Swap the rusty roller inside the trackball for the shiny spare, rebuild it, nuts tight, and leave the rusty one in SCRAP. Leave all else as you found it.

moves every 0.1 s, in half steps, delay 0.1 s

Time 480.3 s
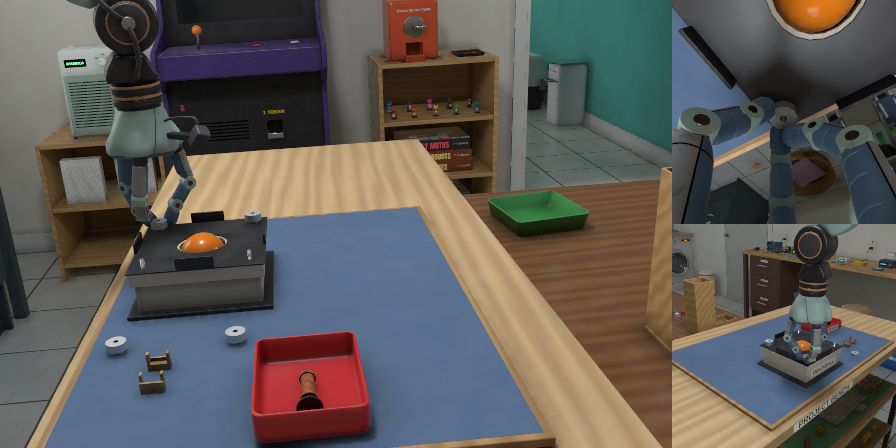C520 R435577469501600500416500446011t500486646i491509636m486498644e379451449

R497500494t500494501i519507510m496513504
Rt500492501i520508509m495513503
Rt500493501i526511510m494511501
Ri529511509m495508500
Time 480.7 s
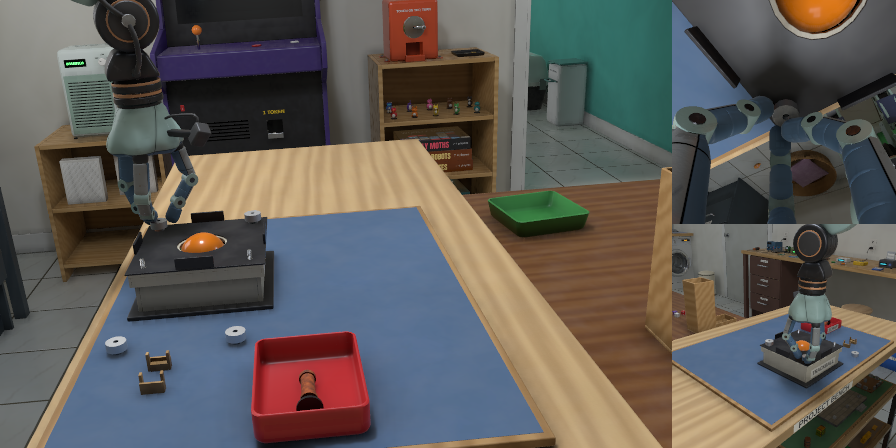C520 R435576469501600500415500447014t500481646i498508638m484507647e378451448

Ri531511510m497503500
Ri532510510
Ri533509510
R499508496i533509509m500499500
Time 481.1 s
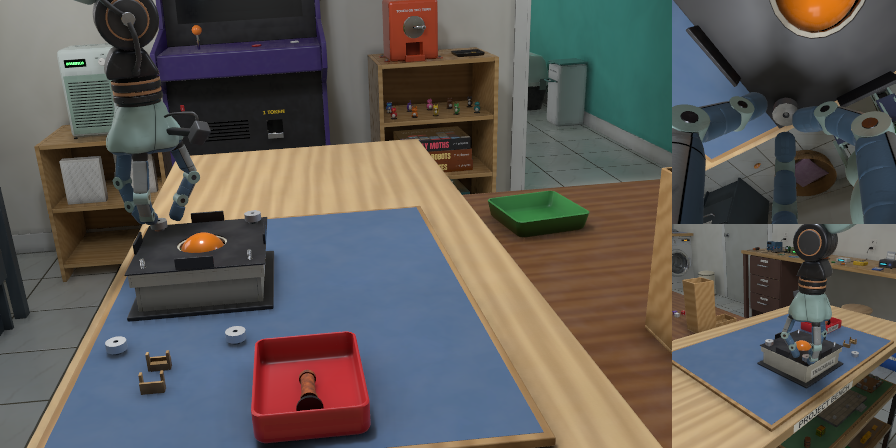C520 R435575469501600500415500447026t500477647i510511640m479513647e378451448

R502494498i516502504
R500474500i493496499
R498478500i485494498
Ri486495498
